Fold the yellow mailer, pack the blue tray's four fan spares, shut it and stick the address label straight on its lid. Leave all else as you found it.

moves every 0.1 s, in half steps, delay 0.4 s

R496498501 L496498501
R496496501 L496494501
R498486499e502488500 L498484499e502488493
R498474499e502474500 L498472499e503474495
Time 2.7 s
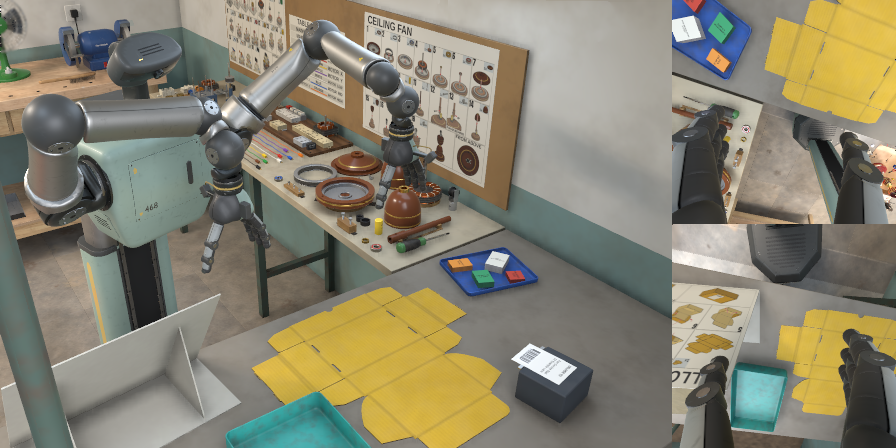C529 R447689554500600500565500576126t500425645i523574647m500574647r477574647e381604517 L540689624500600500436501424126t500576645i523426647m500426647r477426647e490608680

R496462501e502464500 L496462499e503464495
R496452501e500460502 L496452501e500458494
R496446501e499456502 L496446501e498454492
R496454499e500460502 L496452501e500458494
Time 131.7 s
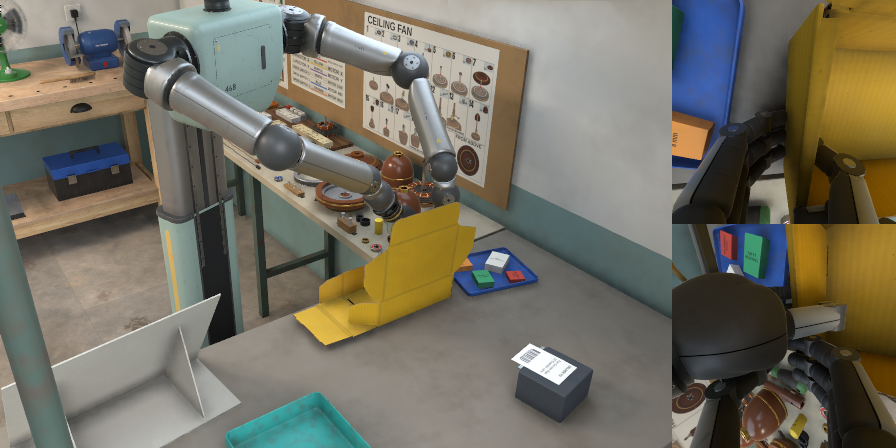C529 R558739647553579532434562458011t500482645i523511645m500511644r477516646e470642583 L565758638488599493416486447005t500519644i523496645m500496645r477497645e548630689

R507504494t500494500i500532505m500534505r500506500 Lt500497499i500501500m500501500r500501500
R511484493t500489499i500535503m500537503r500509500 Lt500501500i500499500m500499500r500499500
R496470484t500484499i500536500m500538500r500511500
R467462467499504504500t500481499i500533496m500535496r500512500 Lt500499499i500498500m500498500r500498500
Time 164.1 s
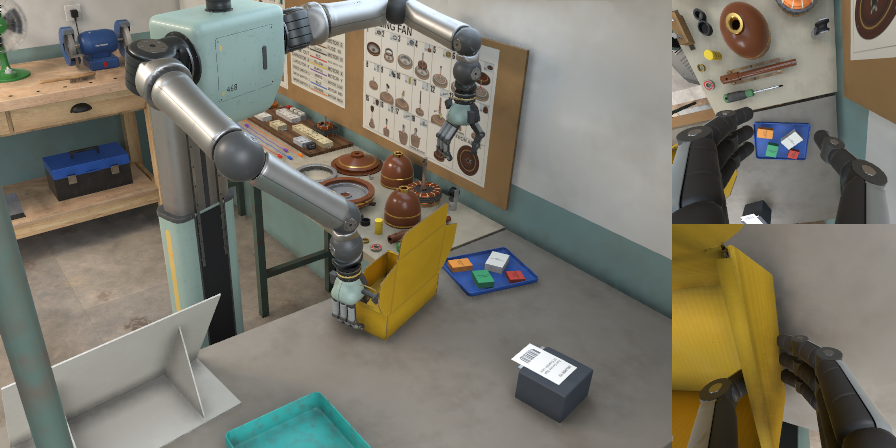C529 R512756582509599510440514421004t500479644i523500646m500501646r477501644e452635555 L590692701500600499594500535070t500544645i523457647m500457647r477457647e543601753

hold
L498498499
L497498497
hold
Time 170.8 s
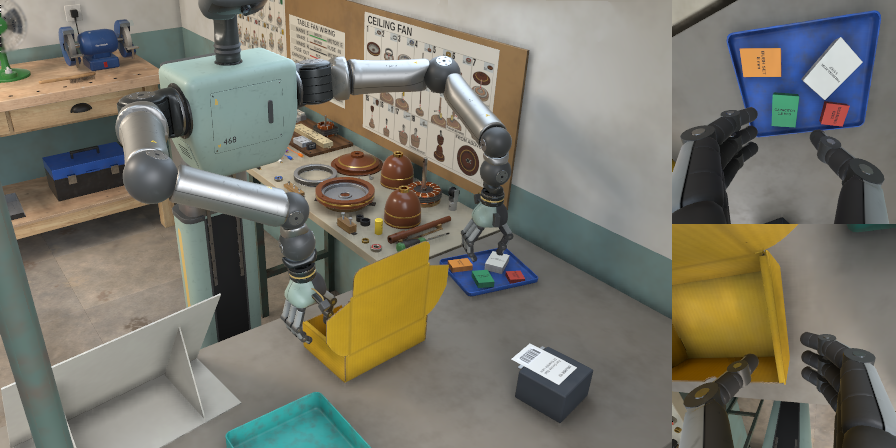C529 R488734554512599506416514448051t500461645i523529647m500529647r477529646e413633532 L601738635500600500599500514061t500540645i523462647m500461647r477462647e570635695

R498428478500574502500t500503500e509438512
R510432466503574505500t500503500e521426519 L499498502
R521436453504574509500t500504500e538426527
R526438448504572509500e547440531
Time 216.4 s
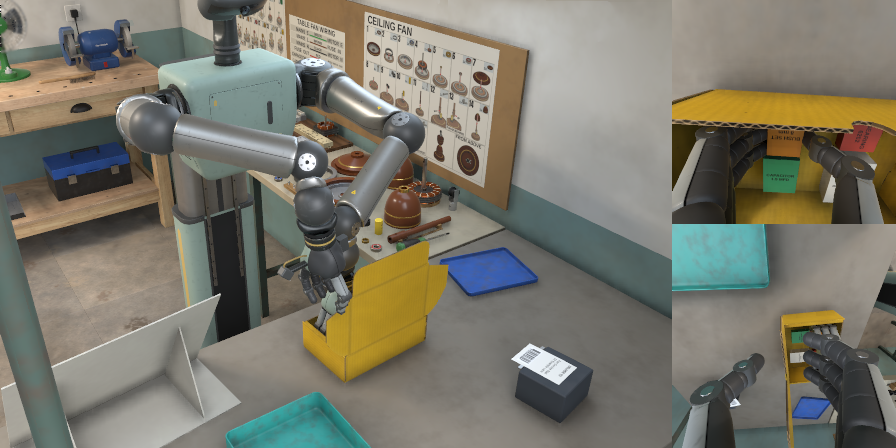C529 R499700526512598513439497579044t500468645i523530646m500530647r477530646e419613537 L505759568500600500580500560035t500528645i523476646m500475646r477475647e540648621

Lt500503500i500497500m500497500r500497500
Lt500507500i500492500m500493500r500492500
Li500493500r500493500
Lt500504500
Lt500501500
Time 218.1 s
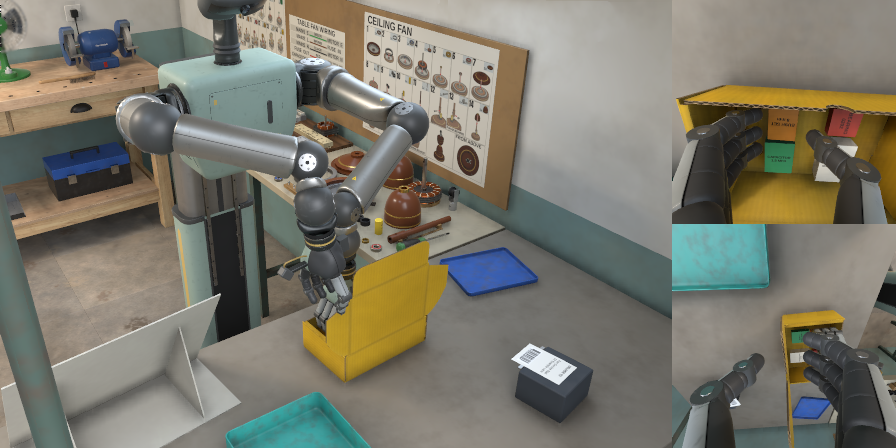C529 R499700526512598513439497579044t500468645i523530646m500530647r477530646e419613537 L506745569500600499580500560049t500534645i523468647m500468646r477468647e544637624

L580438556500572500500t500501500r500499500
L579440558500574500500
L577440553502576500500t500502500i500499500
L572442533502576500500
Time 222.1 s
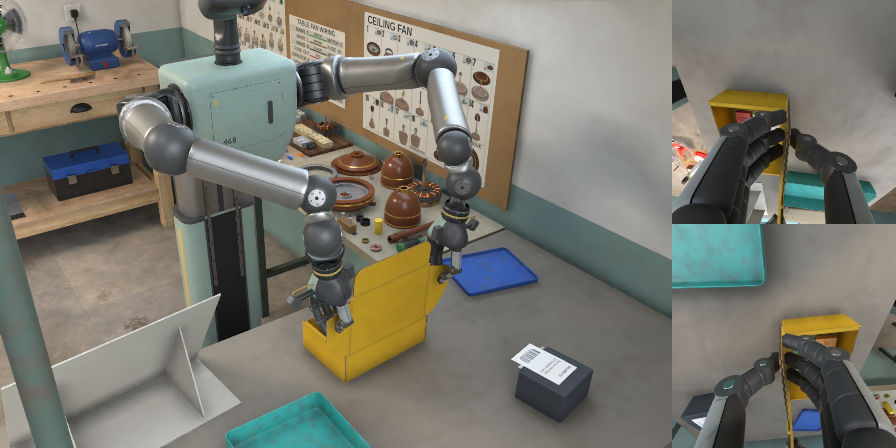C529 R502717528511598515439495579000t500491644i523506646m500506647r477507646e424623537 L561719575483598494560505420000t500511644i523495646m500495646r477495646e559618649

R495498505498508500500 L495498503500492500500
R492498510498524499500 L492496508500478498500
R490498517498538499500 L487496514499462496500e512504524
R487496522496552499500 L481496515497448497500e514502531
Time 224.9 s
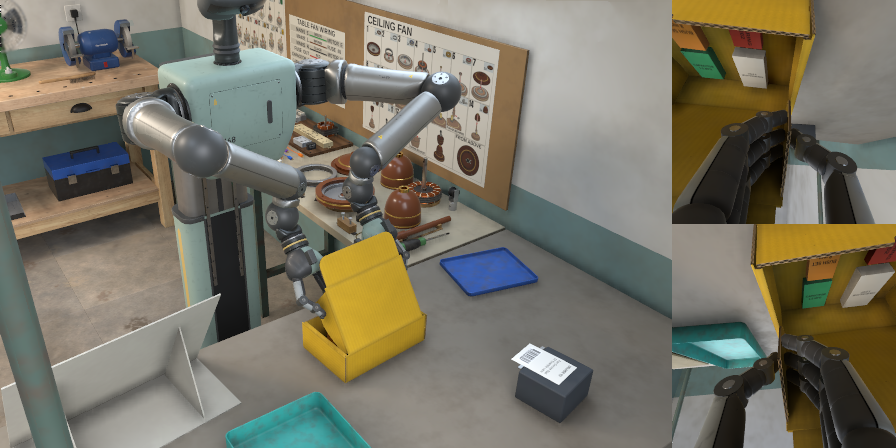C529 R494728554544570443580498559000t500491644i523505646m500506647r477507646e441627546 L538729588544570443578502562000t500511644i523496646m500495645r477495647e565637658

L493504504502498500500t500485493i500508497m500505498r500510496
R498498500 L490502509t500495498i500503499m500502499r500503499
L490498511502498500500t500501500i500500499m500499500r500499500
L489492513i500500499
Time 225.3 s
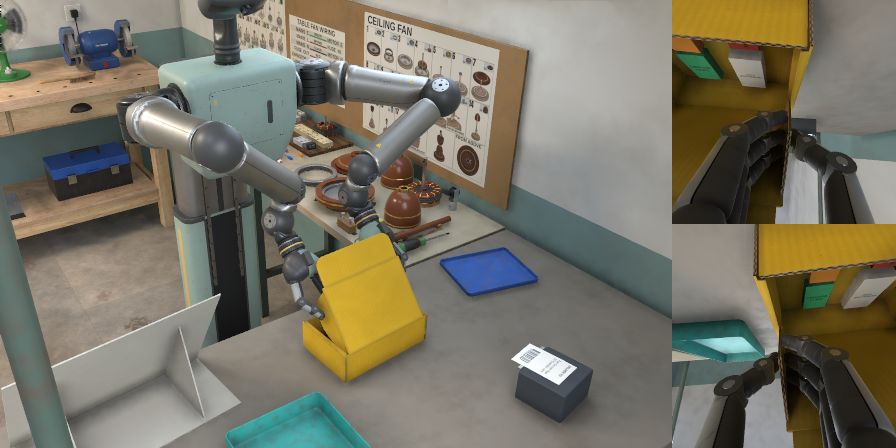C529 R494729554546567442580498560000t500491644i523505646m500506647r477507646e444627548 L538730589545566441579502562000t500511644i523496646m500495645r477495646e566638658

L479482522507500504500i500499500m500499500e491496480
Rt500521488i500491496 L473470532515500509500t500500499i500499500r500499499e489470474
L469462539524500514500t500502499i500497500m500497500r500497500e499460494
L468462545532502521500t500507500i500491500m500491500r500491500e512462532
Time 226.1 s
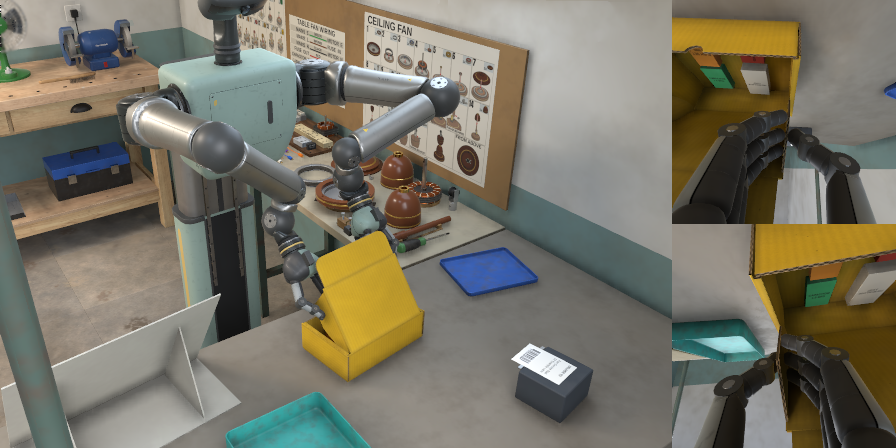C529 R494729554546567442580499561000t500491644i523505646m500506647r477508647e444627548 L530722599536580453578501563006t500515644i523492646m500491645r477491646e565635656

L535488518508552508500i500493500m500493500r500494500
L537486517506558507500t500502500m500497500
L525482510491560496500t500499500
L511478501475560484500t500499500
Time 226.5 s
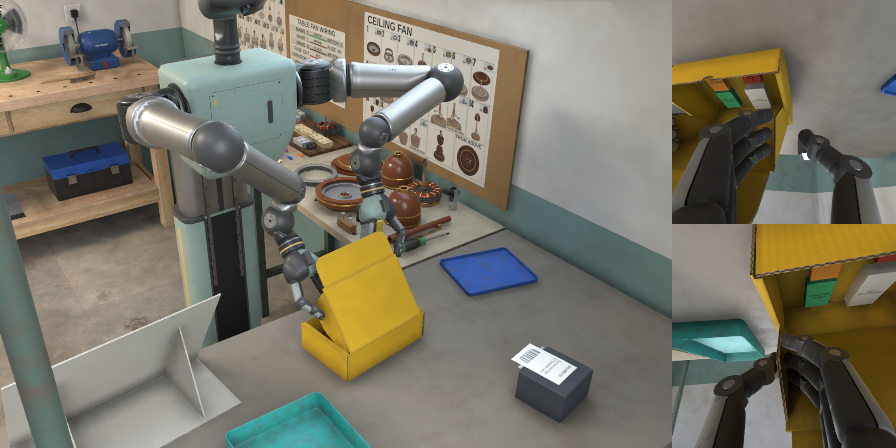C529 R494729554545567441580499560000t500491644i523505646m500506647r477507646e444627548 L534721603519586453592502540036t500529645i523475647m500475646r477475646e570636687

L501476498467560475500
L499476494464560474500
L498476492464558474500
L498476492463558474500
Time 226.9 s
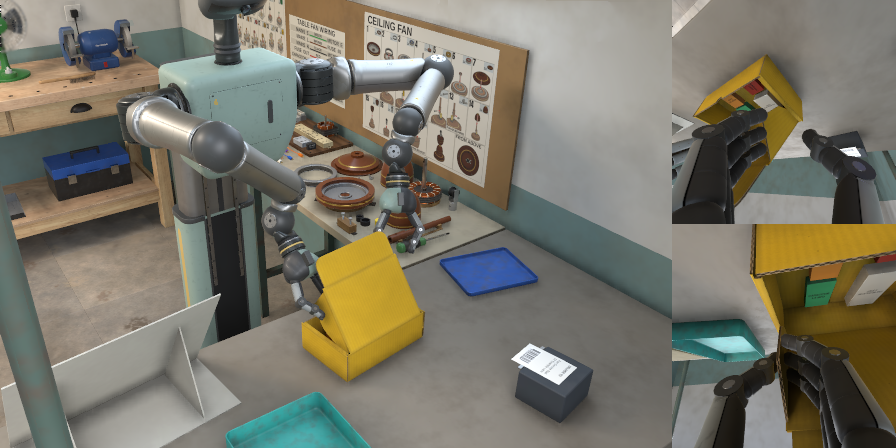C529 R494729554545567442580499560000t500491644i523505646m500506647r477507646e444627548 L540717605499583445600499497040t500530645i523472647m500472646r477472646e566638713

L498476492463560474500
L498476492462560473500
L499476490462558473500
L499478490465554476500
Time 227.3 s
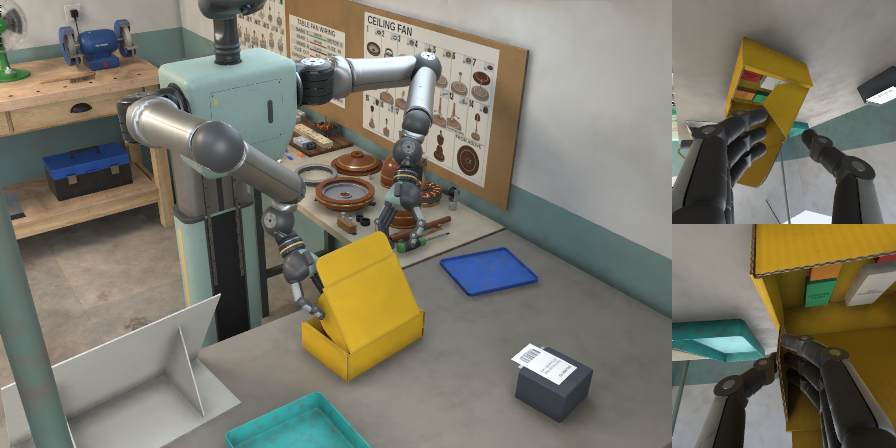C529 R494729554545567442580499560000t500491644i523505646m500506647r477507646e444627548 L540712603485568428587474458040t500530645i523472647m500472646r477472646e560640727

L499486494478536485500
L496494499
hold
L496498501500500500500
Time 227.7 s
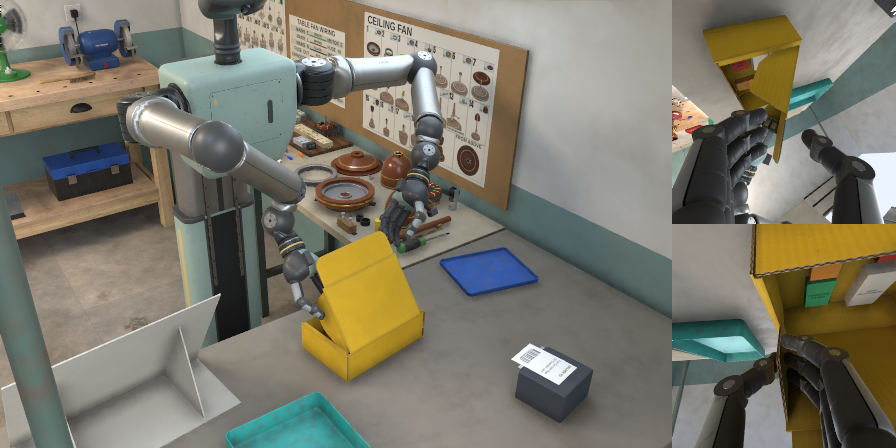C529 R494729554545567442580499560000t500491644i523505646m500506647r477507646e444627548 L540707601467553422559448439040t500530645i523472647m500472646r477472646e559641729

Ri500492497 L498498500
hold
L496498499t500498500i500501500m500501500r500501500
L471498485500496500500t500495500i500505500m500504500r500505500
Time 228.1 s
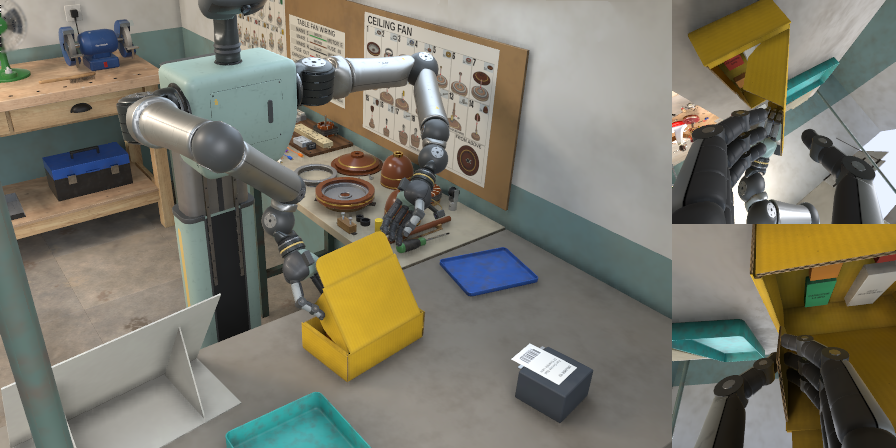C529 R494729554545567442580499560000t500491644i523505646m500506647r477507646e444627548 L539706601460550423550441436040t500530645i523472647m500472646r477472646e560641728

R498500500 L443496469502492500500t500495500
L428496454502494500500t500495500i500505500m500504500r500505500e525502450
L428496446t500495500i500505500m500504500r500505500e528502433
L435496448t500495500i500505500m500504500r500505500e525504430
L442500457t500495500i500505500m500504500r500505500
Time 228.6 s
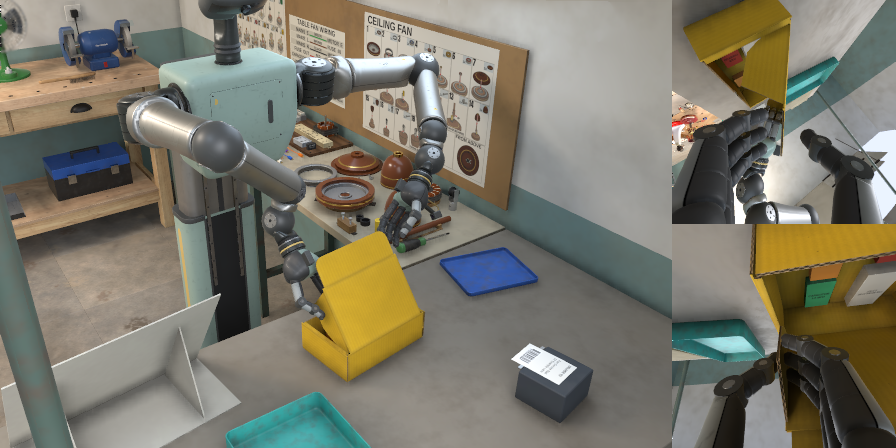C529 R494729554545567442580499560000t500491644i523505646m500506647r477507646e444627548 L534706597463550422552442438034t500526645i523476647m500475646r477476646e561642725

L457498468t500495500i500505500m500504500r500505500
L472498480t500495500i500505500m500504500r500505500
L485498491t500495500i500505500m500504500r500505500
L493498498t500495500i500505500m500504500r500505500
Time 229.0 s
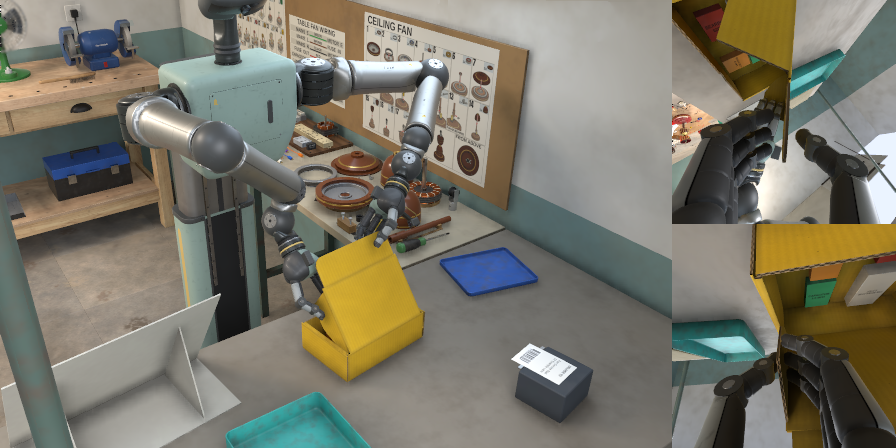C529 R494729554545567442580499560000t500491644i523505646m500506647r477507646e444627548 L520706586463550422552442438024t500521645i523481647m500479646r477481646e567642711

Lt500495500i500505500m500504500r500505500
Lt500495500i500505500m500504500r500505500
Lt500495500i500505500m500504500r500505500
Lt500495500i500505500m500504500r500505500
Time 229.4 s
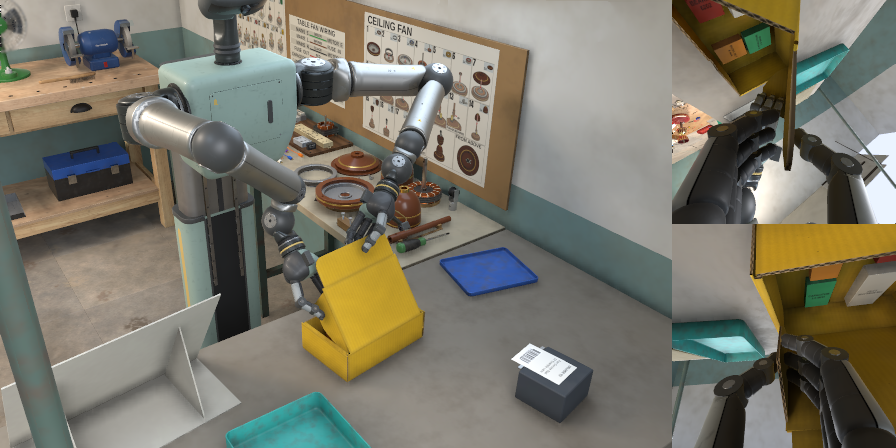C529 R494729554545567442580499560000t500491644i523505646m500506647r477507646e444627548 L517705583463551422552442438015t500516645i523487647m500484646r477487647e568643707

Lt500495500i500505500m500504500r500505500
Lt500500499m500504501
Lt500500499i500501499m500504500r500500499
Li500500499m500505500r500500499
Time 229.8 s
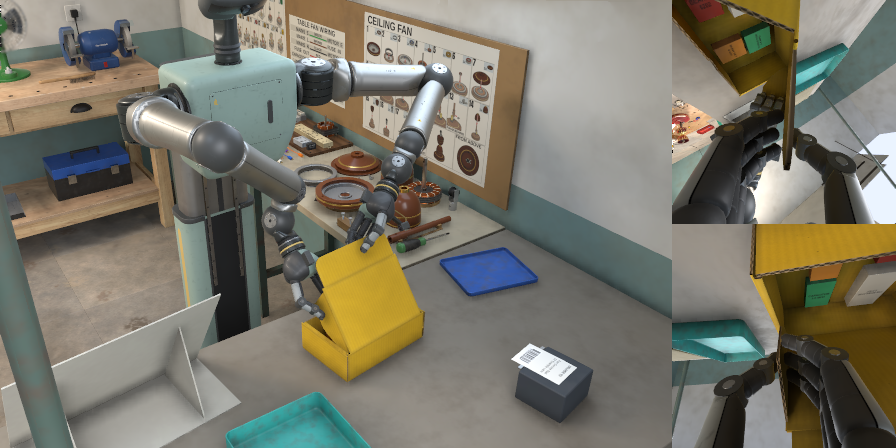C529 R494729554545567442580499560000t500491644i523505646m500506647r477507646e444627548 L517705583463550422552442438005t500511645i523492647m500488646r477492647e568643707

Lt500495498i500504499m500502499r500503499
Lt500487494i500508497m500504497r500508497
Lt500480490i500512495m500508495r500512495
Lt500478488i500513494m500510495r500513494
Lt500479489
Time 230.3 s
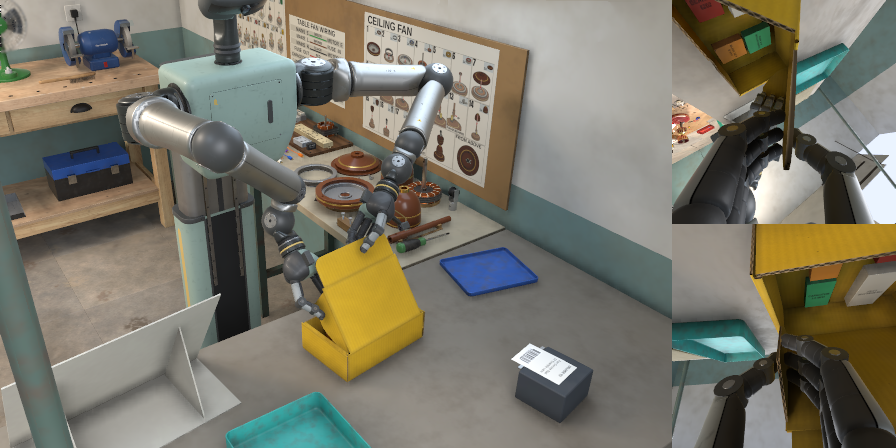C529 R494729554545567442580499560000t500491644i523505646m500506647r477507646e444627548 L516706583463550422552442438000t500511645i523493647m500493647r477493647e568643707

Li500513494
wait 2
R496498501498494499500t500512494i500496498m500493497r500494497
R495498503498488499500t500501500i500499500m500499500r500499500
R491494506t500499500i500501500m500501500r500501500
R488488511
R481478521505498505500t500500499i500501500m500501500r500501500
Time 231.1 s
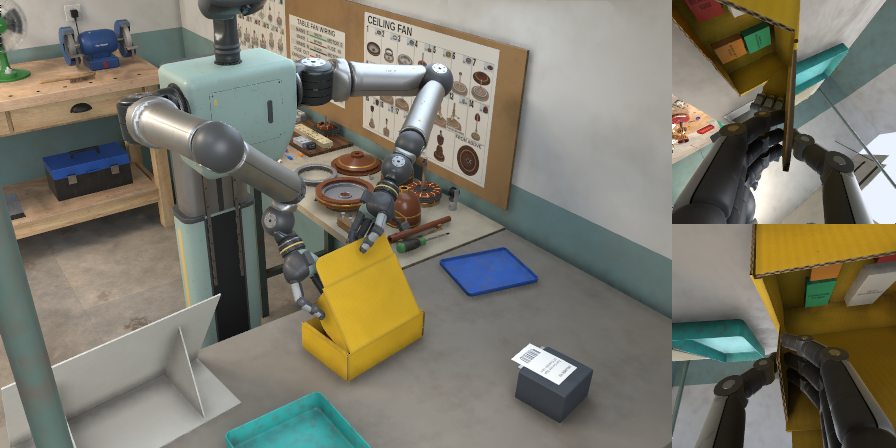C529 R494729554547567442578499562000t500491644i523505646m500506647r477507646e443627548 L517706583463551422552442438000t500509644i523494647m500494645r477494646e568643707

R473468532513498511500t500500499i500502500m500502500r500502500e485450500
R465464540523502519500t500497499i500505500m500505500r500505500e469436493 L496500499500498500500
R456462538527498526500t500493499i500510500m500510500r500508500
R440466501520480528500t500491500i500510501m500510500r500508500
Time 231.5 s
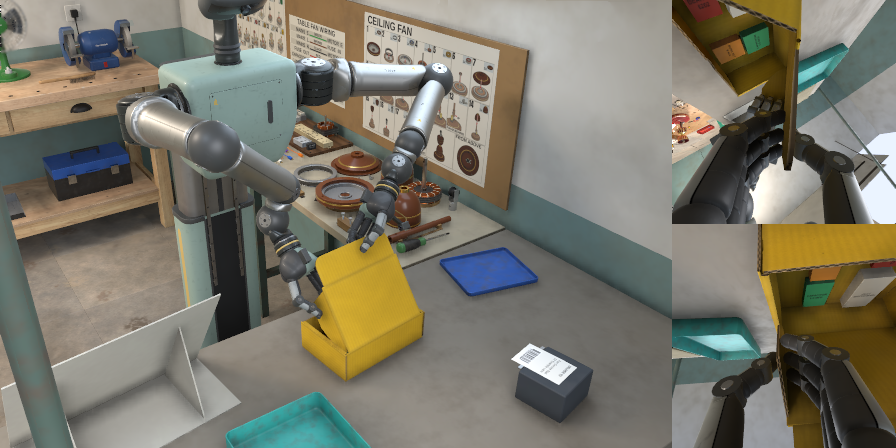C529 R492726557548568445576499565002t500487645i523506646m500507647r477508647e442625547 L517705583463550422552442438000t500509644i523494647m500494645r477494646e568643707

R428472461508460525500t500495500m500507500
R431470447504448524500i500504500
R441464453503442526500
R463454460503434528500e369474494
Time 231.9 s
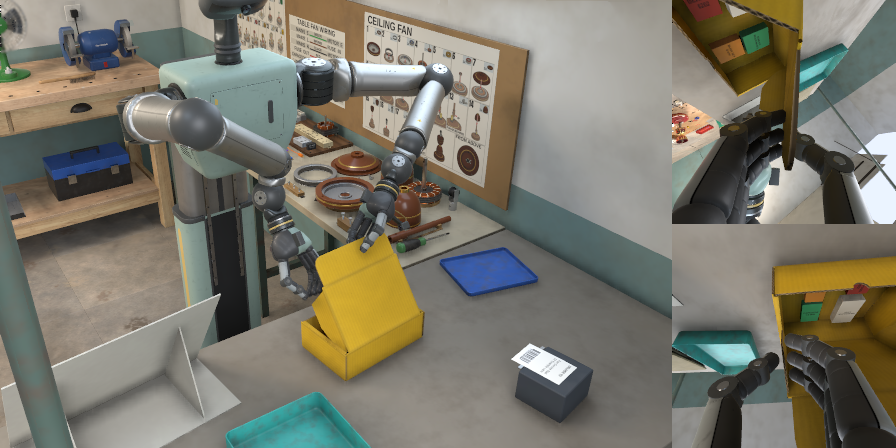C529 R482719562537583459572502570015t500483645i523514646m500515647r477515647e428613541 L517705583463550422553442438000t500509644i523495647m500494645r477494646e568643707

R489444464502426532500e418464509
R530462449502430531500e490476509 Lm500508497
R575498421503442526500e561498503
R599524401502452522500e602512503
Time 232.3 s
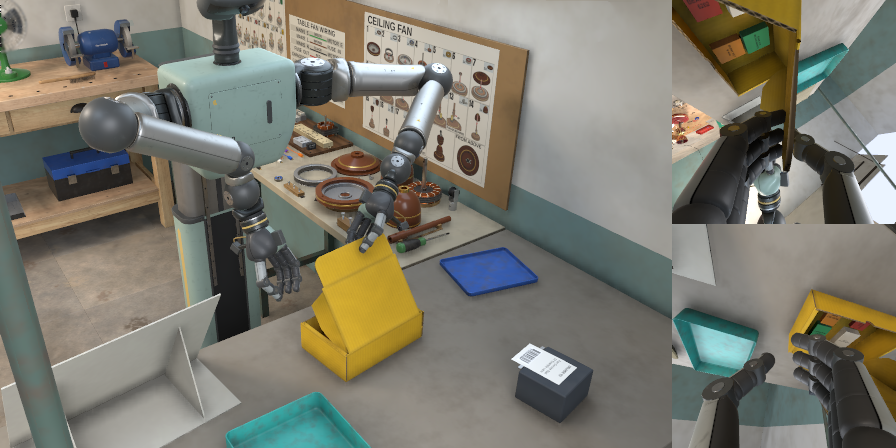C529 R470712552534591477534511593020t500480645i523517646m500518647r477518647e392608533 L516705583464550422553442438000t500509644i523495647m500494645r477494646e568643707

R603526410501452520500e625514514
R594510466500442523500
R585496524501436527500 L500500502
R584496555501440527500
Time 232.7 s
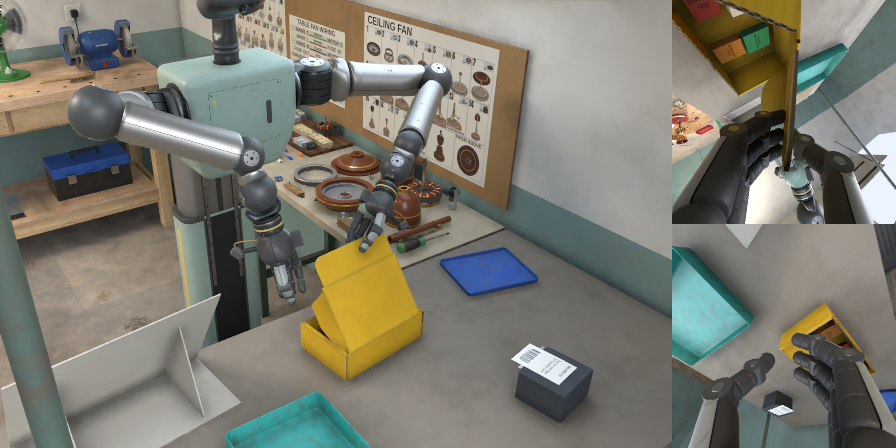C529 R483709536522597492487511599020t500480645i523518646m500518647r477518647e401606535 L516705583464550422553442438000t500509644i523495647m500494646r477494646e568643707

R587502565499450521500
R580510564499472511500
R566512557
R543508541
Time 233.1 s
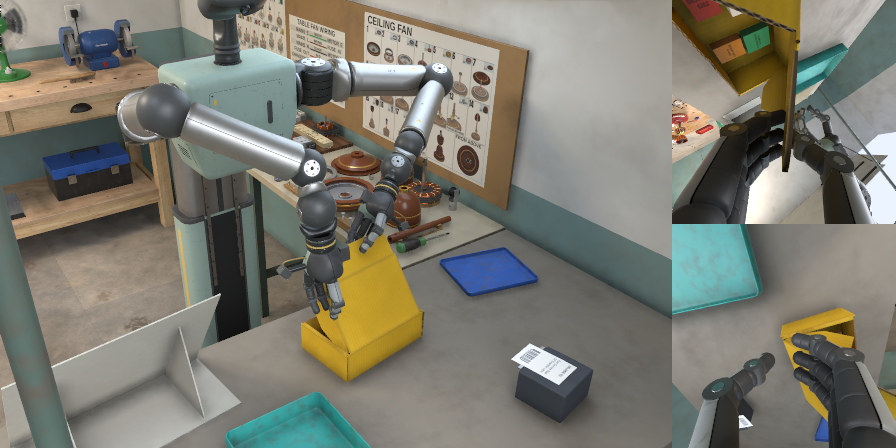C529 R503711537505600500444503583020t500480645i523518646m500518647r477518647e431606545 L516705583464550422553442438000t500509644i523495647m500494646r477494646e568643707

R523504525
R509502512
R501498504
R498498500
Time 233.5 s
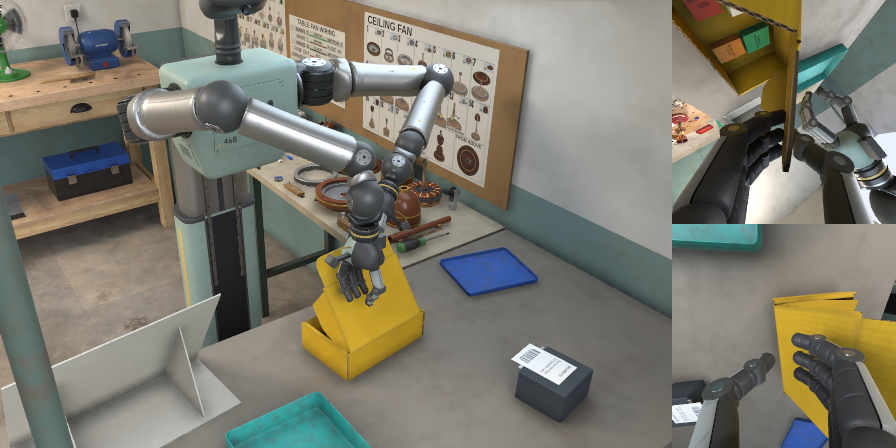C529 R518713549500600500434500575020t500480645i523518646m500518647r477518647e448610557 L517705583464550422553442438000t500509644i523495647m500494646r477494646e568643707

hold
R496504499
R496524501500498500500
R496542501e513526503
R496548501
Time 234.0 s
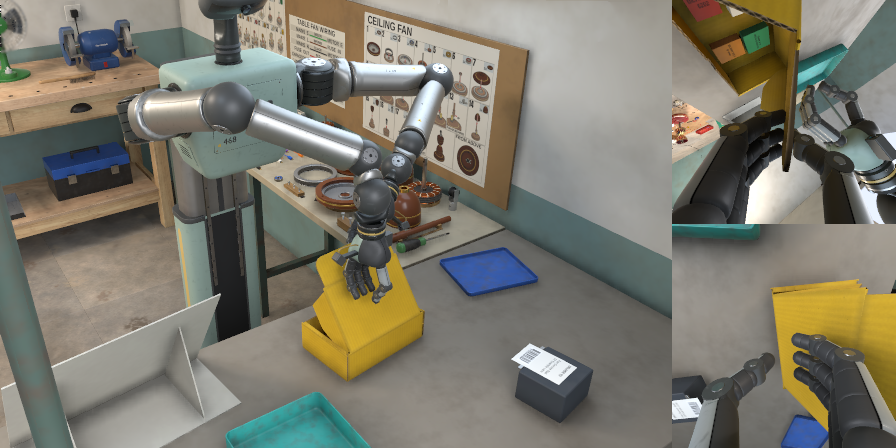C529 R520713551500600500434500575020t500480645i523518646m500518647r477518647e449611558 L517705583464550422553442438000t500509644i523495647m500494646r477494646e568643707

R498540500 L496500501498500499500
R498528500e505532495 L494502501487500491500
R496516501e502528493 L493504504474500480500
R494508501 L489510507459500469500
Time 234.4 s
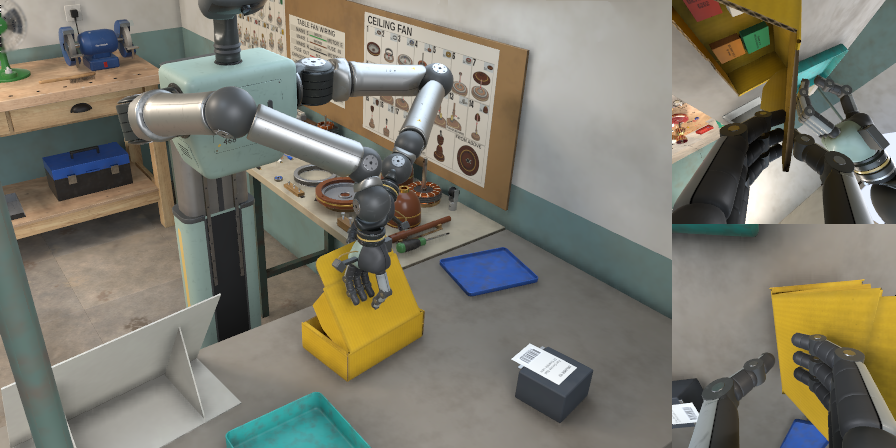C529 R520720551500600500434500575020t500480645i523518646m500518647r477518647e451615558 L517705583464550422553442438000t500509644i523495647m500494646r477494646e568643707

L485516508448500459500i500515493
L487522507440500451500
Rr500502500 L491526506433498447500i500517492r500509496e492578467
L493530506427498440500i500519492r500507497e487592450
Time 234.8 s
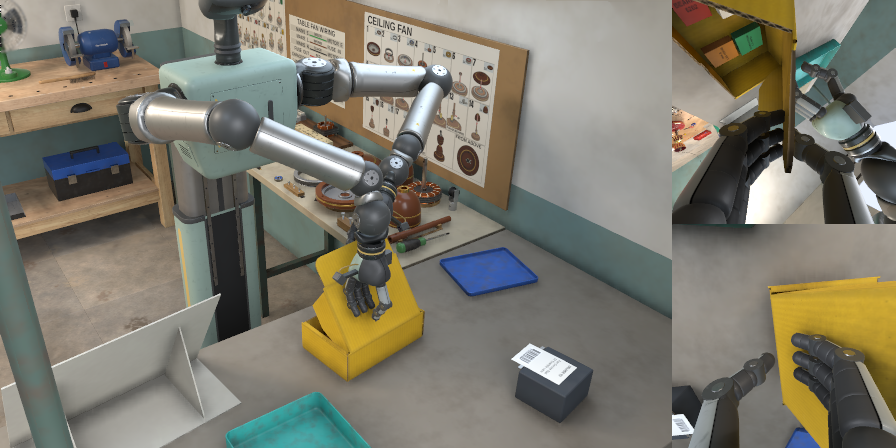C529 R520725551500600500434500575019t500480645i523517646m500517647r477517646e451620556 L516706584468543416546429447000t500509644i523493647m500494646r477496646e567647710

L497532503424498437500e478604438
Rr500504501 L501532498427498440500i500522490r500504498e468606432
L503530495432496445500e462598431
Rr500506502 L506528490435496448500e456592431
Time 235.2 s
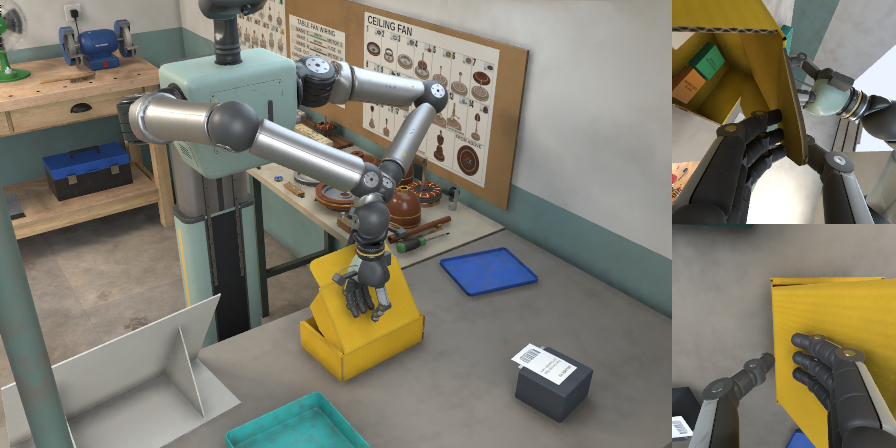C529 R520726551500600500434500575020t500480645i523517646m500518647r477516646e451620556 L514711585479513403514402484000t500510645i523490648m500494646r477499645e565663705

Rm500501500r500507502 L507522488445498454500e451582446
Rr500508502 L505514488456498464500e452568467
Rr500508502 L506508492469498475500i500523489r500503499e461552483
Rr500508502 L503502495481496484500
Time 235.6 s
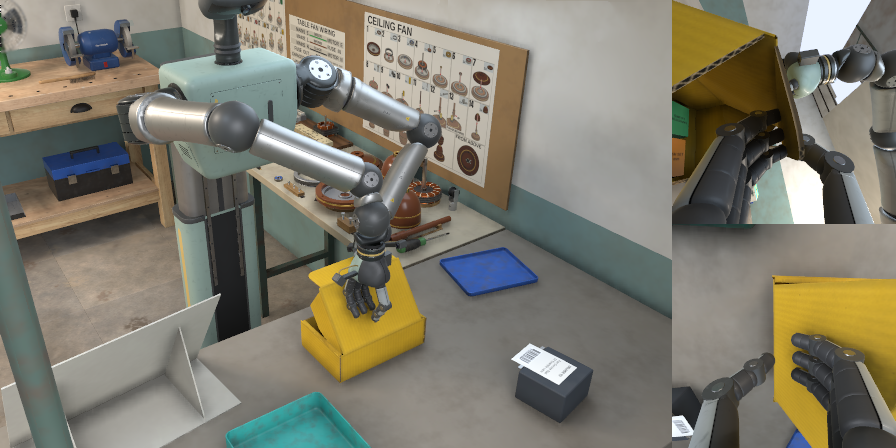C529 R520725551500600500434500575019t500480645i523517646m500517647r477515645e451620556 L515718586476473407472410533000t500510645i523489648m500494646r477499645e557683692

Rr500508502
R500498500500500500500 L500498500500500500500
hold
R496500501r500505501
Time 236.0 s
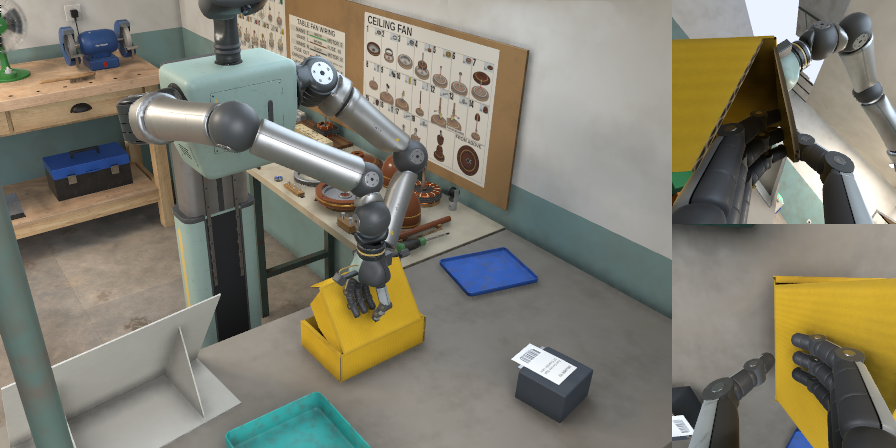C529 R520725551500600500434500575020t500480645i523517646m500518647r477516646e451620556 L516721584467455417454431556000t500510645i523490648m500494646r477499645e550693688

hold
hold
R498494499t500497500i500504500m500503500r500506500 L496486501518496514500
R501488496t500494500i500507500m500506500r500510500 L493476506538496529500
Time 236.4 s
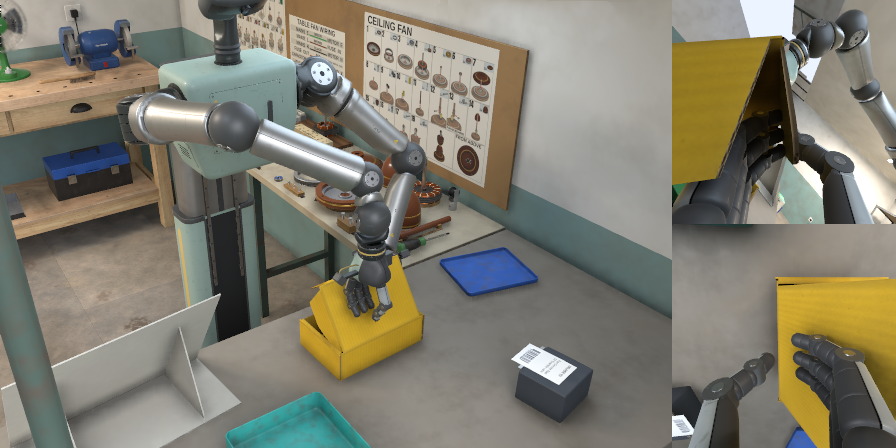C529 R520725551500600501434500575020t500480645i523517646m500518647r477520647e451620556 L515722584467455417455430556000t500510645i523491648m500494646r477498646e550693688

R503472495t500490500i500510500m500509500r500514499 L490470509552498541500
R502454493t500488500i500511500m500511500r500517499 L488470509557500547500
R500436498t500488500i500512500m500512500r500514499 L488470509556500548500
R489428507t500490500m500509500r500505500 L491476506547500540500i500517491m500507497r500508497
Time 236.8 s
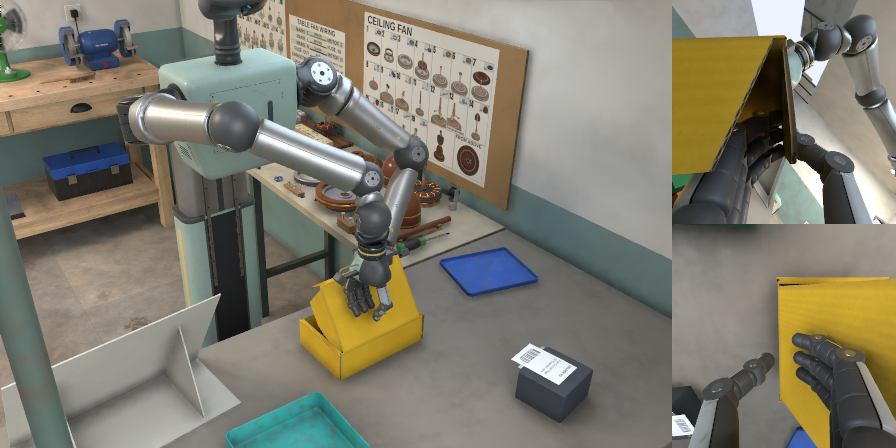C529 R521724550500600501434500575024t500478645i523520646m500520647r477523647e451619557 L515720584473464411463418544000t500510645i523492648m500494646r477497646e554687693

R471422526t500494500m500506500r500499500 L495484503528500522500
R458426544502500501500 L496494501510500508500r500510496
R454440547516500514500r500497500
R459458541530498528500
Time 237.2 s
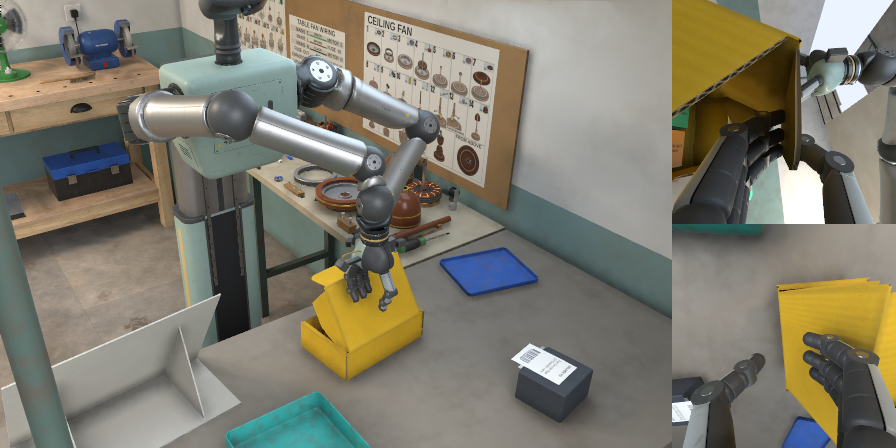C529 R521712550500600500434500575049t500466645i523533646m500533647r477539646e449612557 L514715586481495402495400507000t500510645i523495647m500494646r477494647e561672705

R468490535533498531500 L500498500500500498500
R472516530527500526500
R484516519516500514500
R491504506
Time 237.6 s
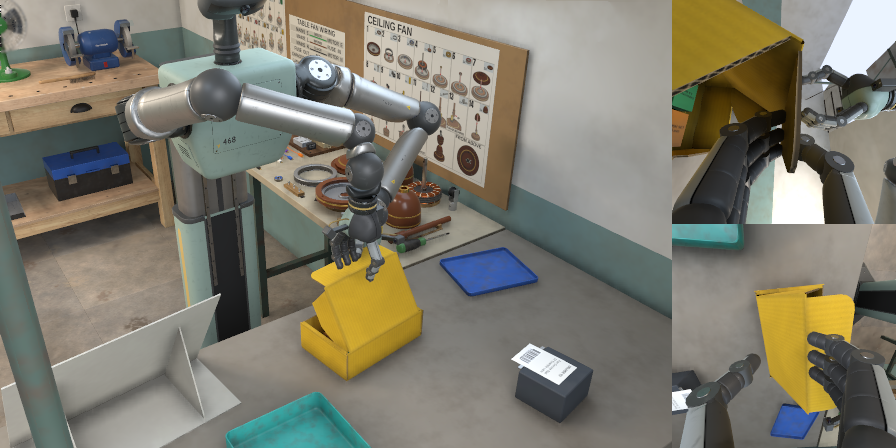C529 R512698559491599511434486574054t500463645i523535646m500535647r477536647e446604558 L514714586481498402499400502000t500510645i523495646m500494646r477494647e562670706

hold
Li500515492r500511495
R496504501 Lt500484492i500511494m500505498r500508496
R491522506497498497500 Lt500494498i500504498m500502499r500503499
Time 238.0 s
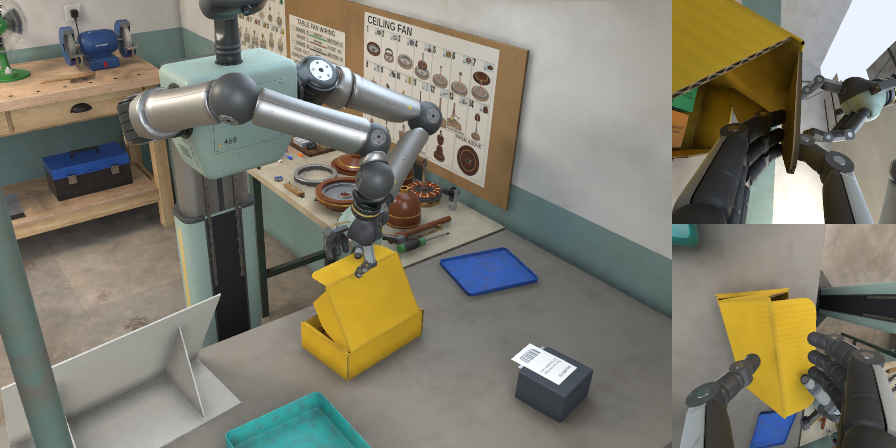C529 R508701564479595523437468571055t500463645i523535646m500535647r477536647e451608562 L514714586481499402498400502000t500510645i523495646m500494646r477494647e562670706

R486538512495498495500 Lt500501500i500499500m500499500r500499500
R486538512
R490534509 L496500499t500501500m500499500r500499500
R493522506500500498500 Li500499500m500499500r500499500
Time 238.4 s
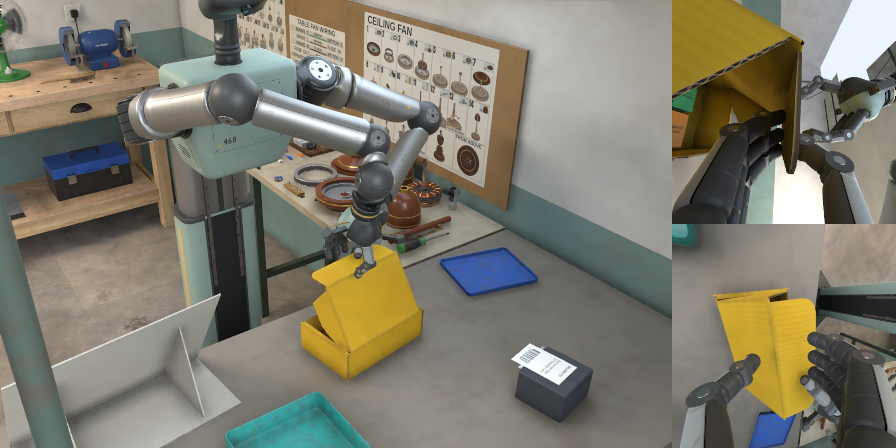C529 R508703564479595522436469570055t500463645i523535646m500535647r477536647e450608560 L514714586481498402498400502000t500510645i523494646m500494646r477494647e562670706

R493512504 L497500503t500502499i500497500m500497500r500497500
R491510504495500495500 L500498516t500507499i500492500m500493500r500491499e503490505
R489510507490500492500 L505496534t500510500i500489500m500489500r500487499
R491504506492500492500 L510498555t500512500i500487500m500487500r500485498
